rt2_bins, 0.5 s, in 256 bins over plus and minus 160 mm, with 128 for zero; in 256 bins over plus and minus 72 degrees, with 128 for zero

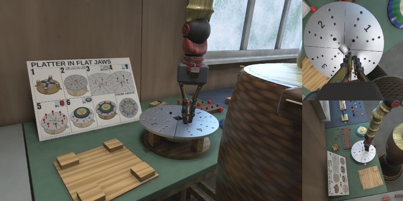R 415 10 935, 0 0 -100, -52 -85 0, 4. Camera -98 412 1202, 85 -43 -32, -44 -90 3

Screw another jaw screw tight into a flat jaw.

0 127 128 129 127 128 58 255
